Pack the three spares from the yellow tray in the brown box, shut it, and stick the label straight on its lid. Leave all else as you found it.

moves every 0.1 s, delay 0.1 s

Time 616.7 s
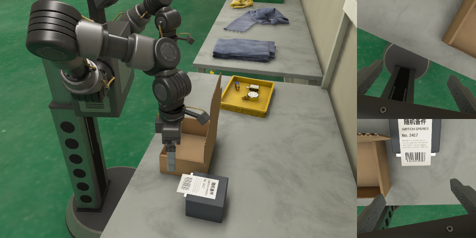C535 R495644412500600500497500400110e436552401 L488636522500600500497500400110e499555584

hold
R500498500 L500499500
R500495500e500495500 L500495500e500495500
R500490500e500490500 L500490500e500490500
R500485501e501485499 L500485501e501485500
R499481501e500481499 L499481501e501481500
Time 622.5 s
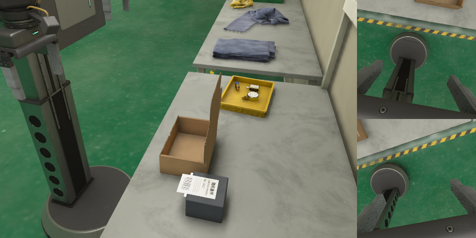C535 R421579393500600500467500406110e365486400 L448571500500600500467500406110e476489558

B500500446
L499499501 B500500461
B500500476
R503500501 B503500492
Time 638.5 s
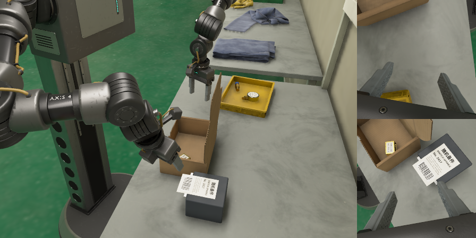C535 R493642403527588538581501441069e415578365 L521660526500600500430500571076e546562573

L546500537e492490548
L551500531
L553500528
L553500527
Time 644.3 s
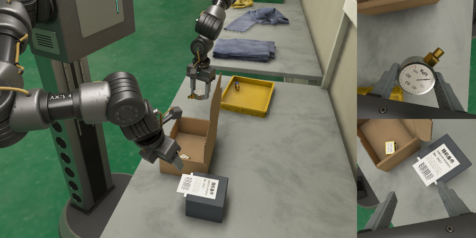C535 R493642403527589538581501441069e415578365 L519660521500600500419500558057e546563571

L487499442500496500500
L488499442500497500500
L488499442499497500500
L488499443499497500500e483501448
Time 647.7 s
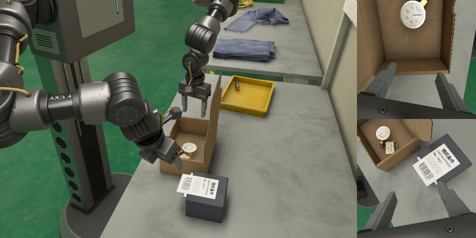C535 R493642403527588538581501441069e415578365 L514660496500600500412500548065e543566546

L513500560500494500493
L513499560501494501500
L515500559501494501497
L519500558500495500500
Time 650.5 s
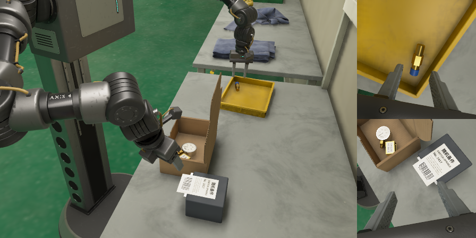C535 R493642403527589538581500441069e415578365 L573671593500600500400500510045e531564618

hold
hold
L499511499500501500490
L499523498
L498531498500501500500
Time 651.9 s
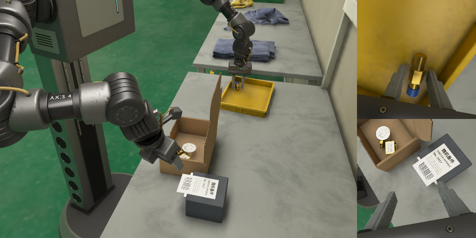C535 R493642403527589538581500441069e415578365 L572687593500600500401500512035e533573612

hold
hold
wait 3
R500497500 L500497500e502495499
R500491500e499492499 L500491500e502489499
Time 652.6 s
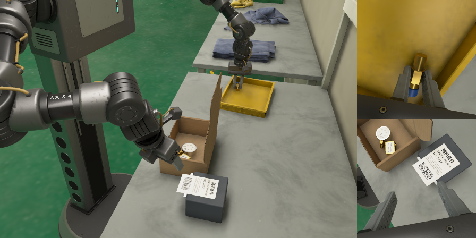C535 R493642403527589538581501441069e415578365 L572687593500600500401500512019e533573612

R500483500e499484499 L500482499e501482500
R499475500e499477499 L500474500e499476502
R499473500e500476500 L499472500e499475503
R499473500e500476500 L499473501e499475502
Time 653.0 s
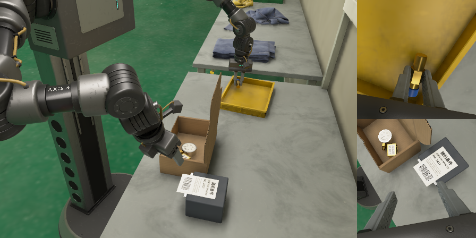C535 R493634403527588538581500441069e415570365 L573679593500600500401500512019e533564613

R500476500e500476500 L499476500e500476500
R500477500e500477500 L500477500e500476500
R500481499e499479500 L501480499e501479499
R499488500e499485501 L500487500e501485497
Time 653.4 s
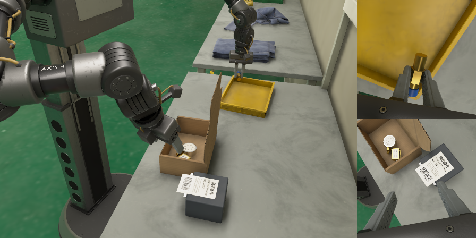C535 R493626403527588538581500441069e415563365 L572671593500600500401500512019e533557613

R499496500
hold
hold
R501499500
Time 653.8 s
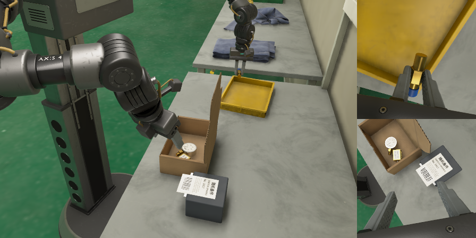C535 R492623403527589538581501441069e415560365 L572668593500600500401500512019e534554612

hold
L497499497500499500500
L488497487500496500500
L477496474500492500500
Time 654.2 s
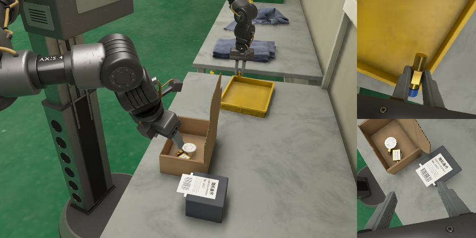C535 R493623403527589538581501441069e415560365 L572668593500600500401500511019e534554612

L467494463500489500500
L462493457500487500500
L460493455500486500500
L460494456500486500500e505502489
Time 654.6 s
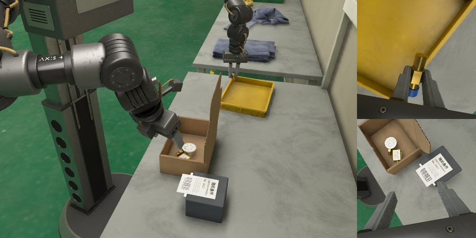C535 R493623403527589538581501441069e415560365 L559666578500600500400500495019e533554613

L459494455500486500500e507503484
L460493455500486500500e508505481
L460494455500486501500e509509476
L460494455500486501500e510510471
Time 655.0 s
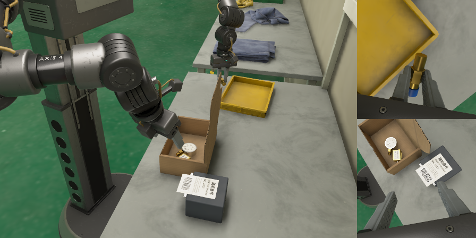C535 R493623403527589538581501441069e415559365 L546664562501600500402501478019e535555608

L460493455500486500500e510510466
L460493454500486500500e510511460
L463494453500486500500e509512454
L467496451500486501500e507513447
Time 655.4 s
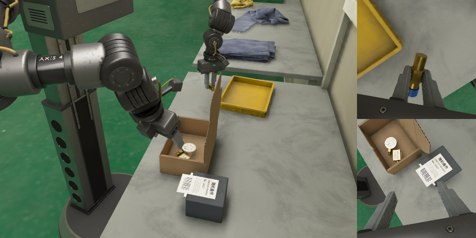C535 R493623403527589538581500441069e415559365 L530661544501600500408501460019e539559595

L473497447500486500500e505512442
L477498444500486500500e502511440
L482498442500486500500e498510439
L485499442500486500500e495507441
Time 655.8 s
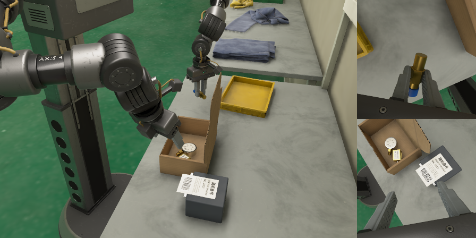C535 R493623403527589538581501441069e415559365 L519660523501600500417501444019e542564573

L487499443500487500500e492505442
L487501442499488500500
L487507444
L488516448500497500500
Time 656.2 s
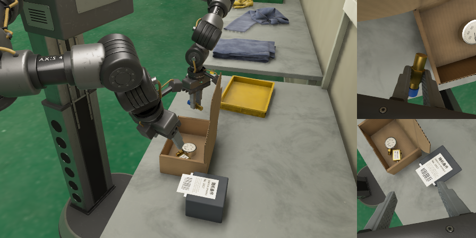C535 R493623403527589538581501441069e415559365 L514660501500600501429500430019e539567550

L492531460
L495544476e478525476
L498549491499500499500e481527489
L500545498e484524496
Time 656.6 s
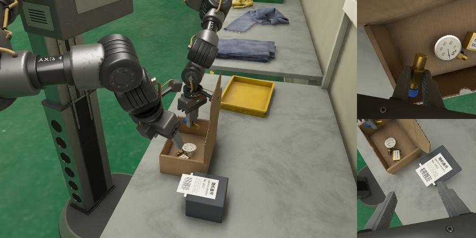C535 R493623403527588538581501441069e415559365 L510671484500600501431501428019e530575534

L501536502e487520499
L501526502
L501513501
L500505501
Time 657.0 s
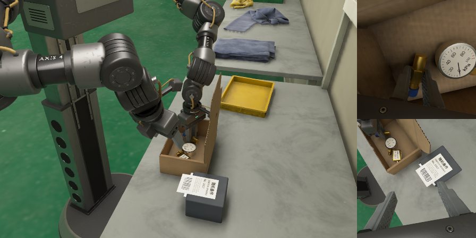C535 R493623403527589538581500441069e415559365 L511686483500600500431500428019e524583532

hold
hold
L500501501500500500511
hold
hold
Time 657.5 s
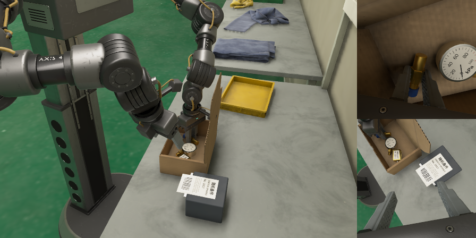C535 R493623403527589538581501441069e415559365 L511687483500600500431500428023e524583532

hold
L500496500
L500482500
L500465500
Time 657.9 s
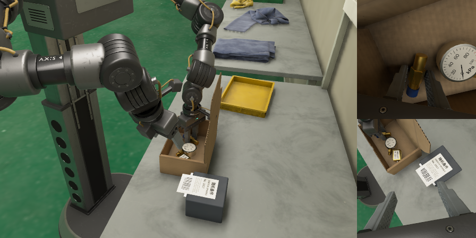C535 R493623403527588538581501441069e415559365 L510687483500600500431500428030e524583532

L500451501e519472504
L500445503500501500500e520468505
L502447507498503499500e521468512
L504452513495506499500
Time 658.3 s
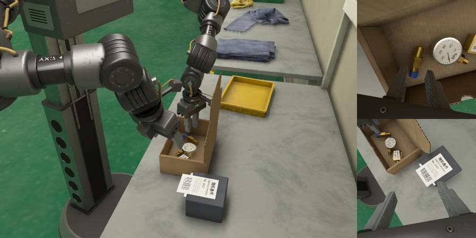C535 R493623403527588538581501441069e415559365 L510668484501600499430500428030e533571535

L506463519492511498500
L508471524489514497500
L508479529488516497500
L509483531488516497503
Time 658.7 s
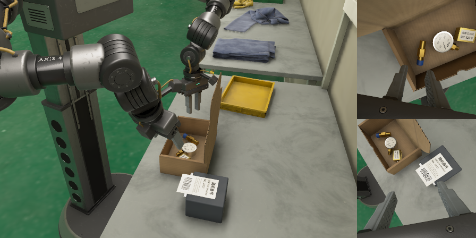C535 R493623403527588538581501441069e415559365 L513653491504599487420495440030e540564553

L509486531488516497500
L509486532487516497500
L508486532487516497500
L508487532487516496500e491493576
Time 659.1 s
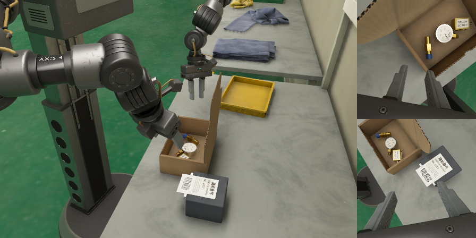C535 R493623403527588538581501441069e415559365 L516648502503596472410491458030e542563573

L509486532487516496500
R502501501501498499485 L512486530487516497500
R513506504504493497500 L517485525487516497500
R525512508508488496467 L524485516487517497500
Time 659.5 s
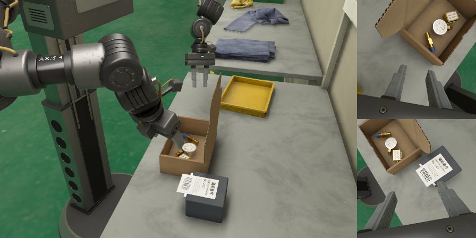C535 R493623404527588539582500442064e416560366 L520642516499589454402490482033e534558608

R535517511510485495500 L530487503487517496500
R538518511511484494492 L534489491487516496500
R537518511511484494500 L533492483487516497500
R534516510511485494500 L530493480488515497500
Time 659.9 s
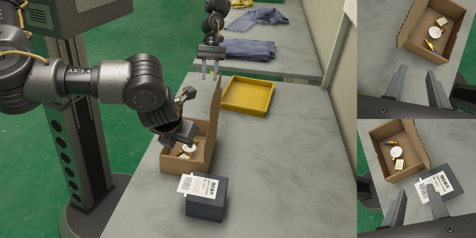C535 R504629408524581554591501458035e428563371 L530637517493581441400494503033e531556615

R528513509509487495500 L524494482489513497500
R521509506506491496500 L518495486492510497500
R512504502503495498500 L510497493495506499500
hold
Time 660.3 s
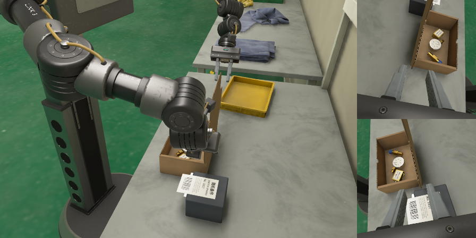C535 R516634411518571568597500475035e448562383 L540635511484572432402499522033e533557611

hold
L498499499
hold
hold
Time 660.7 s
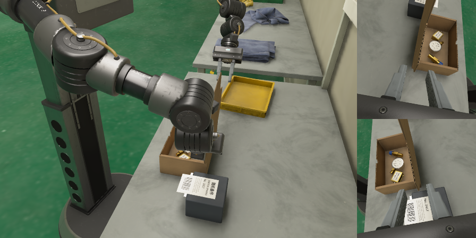C535 R517634411517571569597499477035e452561386 L541635510483571431403500524033e533557611

hold
R500500501 L500501501
hold
L499501500
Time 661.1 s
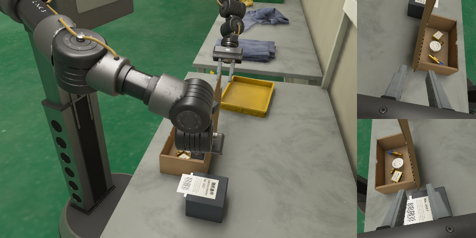C535 R517634411517571569597500477035e451561386 L541635510483571431403500524033e533557611

hold
hold
R500501501500500500497 L500501499
R502508507 L498507493
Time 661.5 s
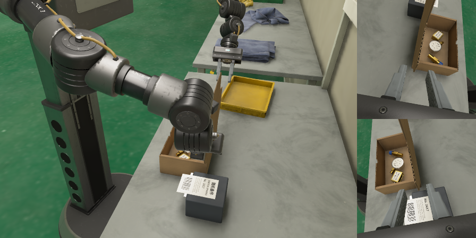C535 R517634411517571569597499477035e451561386 L541635510483571431403500524033e533558610

R503515514500500500494 L497513486500500500492
R505519519 L496518482e505511482
R505519518500501500496 L496518482500500500489e505511481
R504517515 L496516484
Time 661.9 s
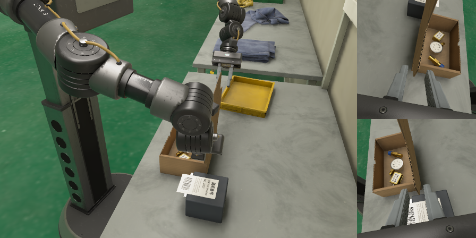C535 R518639416517571569597500477026e452565388 L540639505483571431403500524025e535561606

R503513512500500500500 L496512488
R501507507
L500501498500499499500
R500500500 L500500500
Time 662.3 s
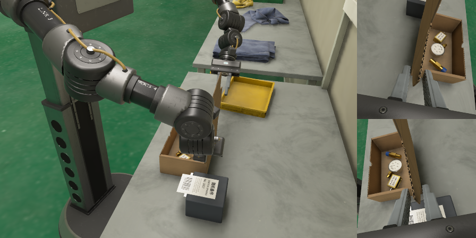C535 R519644421517571569597500476022e454568391 L539644500483571431403500524022e536564601

R500499500500500500478 L499500500500500500478
hold
hold
R500500500
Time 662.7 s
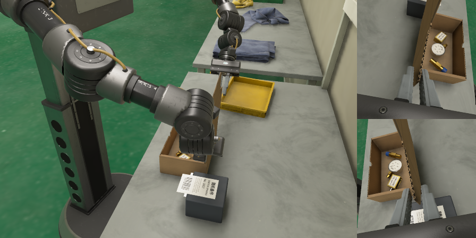C535 R519644421517571569597500476011e454568391 L539644500483571431403500524004e535564601

L501500500
hold
hold
R497501502500507500500e475510484 L498500500500492499500
R494501503500515500500 L494500501500485499500
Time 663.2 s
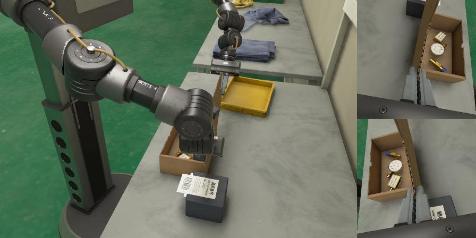C535 R519644421517571569597500476002e454568391 L539644500483571431403500524002e536564601

R491501504500519499500 L491500501500480499500
R490501505501520499500 L490500500500480500500
R492501505501520500500 L491500499500480500500
R493501506501520500500 L492500499499481501500
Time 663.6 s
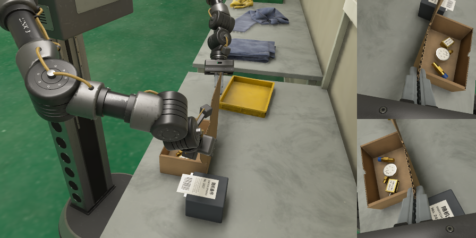C535 R516644422532571562590499456002e436577382 L536644501500571430400501501002e532567606

R494501506501520500500 L492500498499481501500
R493501507501519500500 L491500497499481500500
R493501507501519500500 L491500496500480500500e496514494
R494501508501519499500 L491500496500481500500
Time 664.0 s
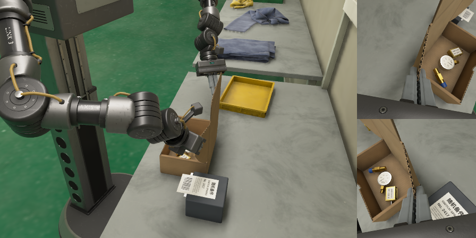C535 R514644424547571552575499434002e421584379 L533644501518571432403501475002e529572608

R494501508501520498500 L491500495499481499500
R493501509501519498500 L490501495499481499500
R493501509501519497500 L490501494498481498500
R494501509501519497500 L490500493498482498500
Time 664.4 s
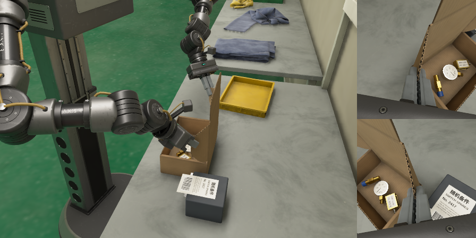C535 R511644426560570538555498416002e411590380 L529645499537570439413502450002e526580605

R495502509501517496500 L491500493498485497500
R495502508501514496500 L492500493498488497500
R496502507500511496500 L492501495498489497500e465547475
R496502508500511496500 L492501494497488497500e457552466
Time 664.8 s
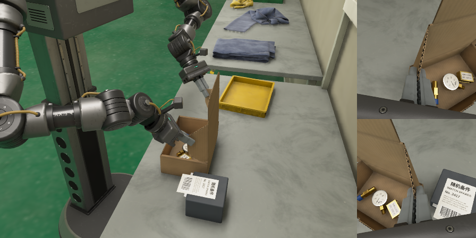C535 R509645429571567521531497405002e402598385 L526645497553567448428504431002e514600595

R496502509500513496500 L490501492497488497500e440557462
R496502509501514495500 L489501492497487497500e414560465
R496502510501515494500 L489502494497484496500e395555466
R496503512501517493500e486527532 L489503495496482496500e397540464
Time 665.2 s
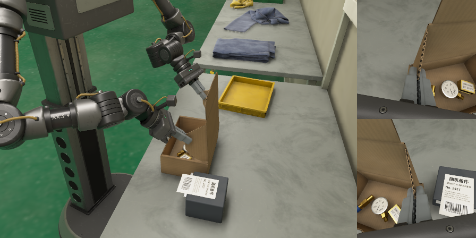C535 R507645431576564509516496401002e398604390 L524646495563564456440504420002e495617584

R496503513502519493500e488531540 L490503495496481495500e414524462
R497504512502518492500 L491504494495481495500e432512463
R497504511502518492500 L492504493495482495500e446505465
R496505511502517492500 L492504494495483494500e455500469
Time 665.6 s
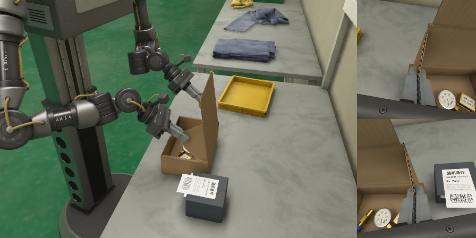C535 R506647435581558491491497400002e393615404 L520647494576557471463503407002e460629569

R492508509500512488500 L489507497495489490500e463499489
R488512506498505484500 L487511501495496484500e470499508
R485515505496501482500 L486514503495500481500e474499517
R485516504495500482500 L486515503495500480500e476498512
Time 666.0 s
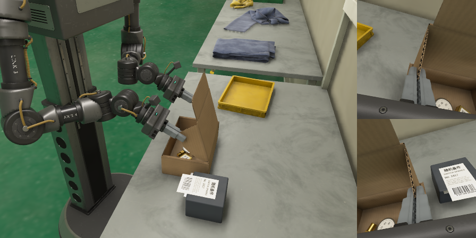C535 R503650438589540477475501403003e387623420 L516651493589541480478499402002e443628566

R487517504495500482500 L488516502496500482500e477497502
R489517503495500482500 L489517502496500482500e478497495
R491517503495500483500 L490516501496500483500e481496488
R492515503496500485500 L491515501497500485513e487497484
